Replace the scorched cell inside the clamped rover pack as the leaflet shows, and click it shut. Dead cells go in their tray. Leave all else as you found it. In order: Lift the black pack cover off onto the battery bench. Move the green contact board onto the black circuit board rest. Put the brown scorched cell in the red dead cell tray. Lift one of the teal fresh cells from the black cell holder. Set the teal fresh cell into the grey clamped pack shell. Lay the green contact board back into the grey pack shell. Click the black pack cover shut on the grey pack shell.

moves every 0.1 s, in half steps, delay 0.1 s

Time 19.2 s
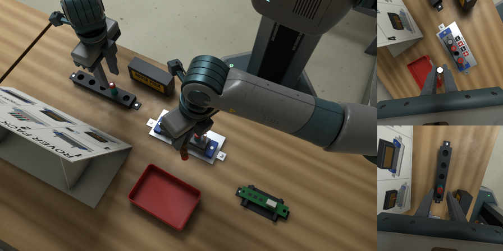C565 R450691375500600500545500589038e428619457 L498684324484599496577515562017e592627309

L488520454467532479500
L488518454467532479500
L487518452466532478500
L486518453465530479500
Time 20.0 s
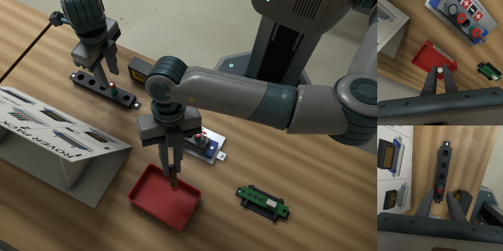C565 R450691375500600500545500589038e428619457 L493691309501593462596510527017e576624318

L486514458470528480500
L488512467475524483500
L491506474482518489500
L497502485488512494500
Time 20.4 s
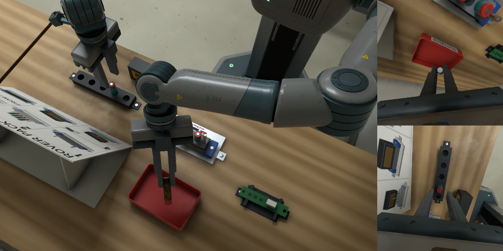C565 R450692375500600500545500589038e428619457 L490694302503585447599502510017e571624322

L500500493
hold
hold
hold
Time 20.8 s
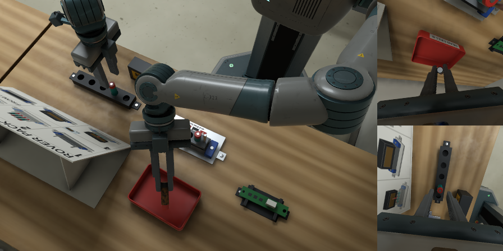C565 R450691375500600500545500589038e428619457 L489694300503582443600500505017e570624322

R501508502 L501514502
R501520502 L500532500
R501540502 L500556500
R501554502 L502570499
R501552502 L503562500
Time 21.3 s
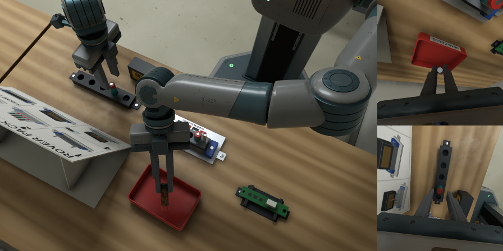C565 R450694375500600500545500589038e428620457 L489699300503582443600500505017e569627322

R503542500 L502548503
R503524500
L504512502
hold
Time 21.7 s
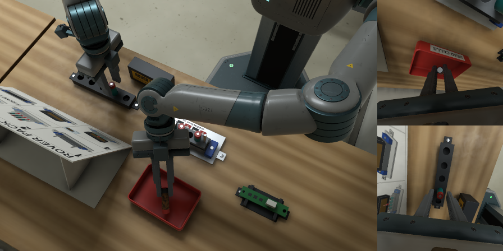C565 R450702375500600500545500589038e427624457 L489707300503582443600500505017e569632322

R503498500500500500462 L503500500500498500515
hold
hold
hold
